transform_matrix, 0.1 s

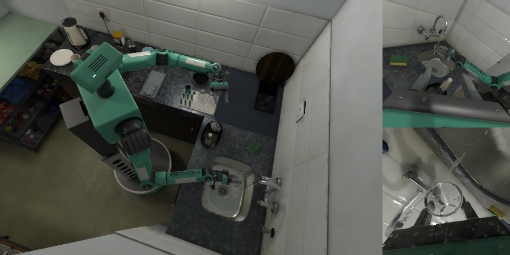R 522 -622 952, 79 -58 -19, 22 56 -80, 59. L 647 -175 1173, -32 -89 -34, -93 22 30, 68. Base. Camera 104 -646 2223, 24 35 -91, 86 -50 4
right matrix: -0.574 0.218 0.789 0.522 -0.588 0.561 -0.583 -0.622 -0.569 -0.799 -0.194 0.952; gripper: 0.059
left matrix: 0.189 -0.930 -0.316 0.647 -0.412 0.217 -0.885 -0.175 0.892 0.298 -0.341 1.173; gripper: 0.068
base: 0.000 0.000 0.000

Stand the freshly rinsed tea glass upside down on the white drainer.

right matrix: -0.470 0.122 0.874 0.530 -0.674 0.590 -0.444 -0.598 -0.570 -0.798 -0.195 0.994; gripper: 0.049
left matrix: 0.189 -0.930 -0.316 0.646 -0.412 0.217 -0.885 -0.176 0.891 0.297 -0.342 1.174
